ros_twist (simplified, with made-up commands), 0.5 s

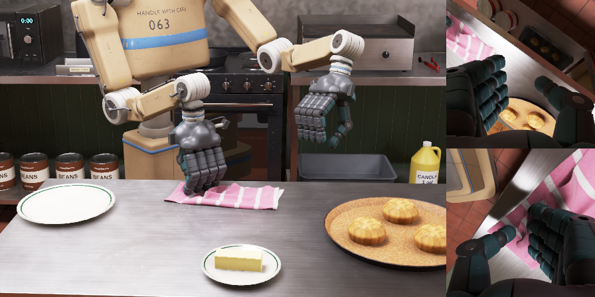R 466 -194 927, 1 0 -100, 99 -13 1, 23, tips 0 -22 178, 43 26 182, 14 26 182, -14 26 182, -43 26 182. L 655 119 1033, 7 -42 -91, 26 89 -39, 50, tips 0 40 180, 43 -36 183, 14 -36 183, -14 -36 183, -43 -36 183. Camera 1706 -1188 1592, -70 62 -34, 67 75 -1

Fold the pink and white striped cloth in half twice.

right_twist: {linear: {x: 0.000, y: -0.001, z: 0.006}, angular: {x: 0.00, y: 0.00, z: 0.00}}
right_gripper: {position: 0.031}
right_thumb: {thumb_x: 0.000, thumb_y: -0.010, thumb_z: 0.004}
right_index: {index_x: 0.000, index_y: 0.000, index_z: 0.002}
right_middle: {middle_x: 0.000, middle_y: 0.000, middle_z: 0.002}
right_ring: {ring_x: 0.000, ring_y: 0.000, ring_z: 0.002}
right_little: {little_x: 0.000, little_y: 0.000, little_z: 0.002}
left_twist: {linear: {x: 0.000, y: 0.000, z: 0.000}, angular: {x: 0.00, y: 0.00, z: 0.00}}
left_gripper: {position: 0.050}
left_thumb: {thumb_x: 0.000, thumb_y: 0.000, thumb_z: 0.000}
left_index: {index_x: 0.000, index_y: 0.000, index_z: 0.000}
left_middle: {middle_x: 0.000, middle_y: 0.000, middle_z: 0.000}
left_ring: {ring_x: 0.000, ring_y: 0.000, ring_z: 0.000}
left_little: {little_x: 0.000, little_y: 0.000, little_z: 0.000}
